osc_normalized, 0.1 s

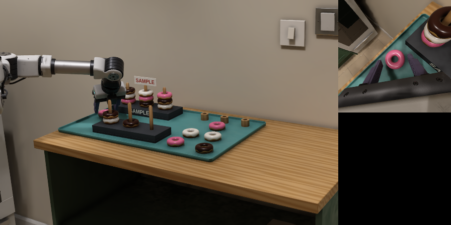R 782 261 39, 17 60 -78, 96 -28 -1, 65. Camera -260 -1463 624, 59 76 -29, 78 -62 -5

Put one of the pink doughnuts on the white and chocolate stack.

[0.007, 0.019, -0.024, -0.004, 0.001, 0.002, -0.15]
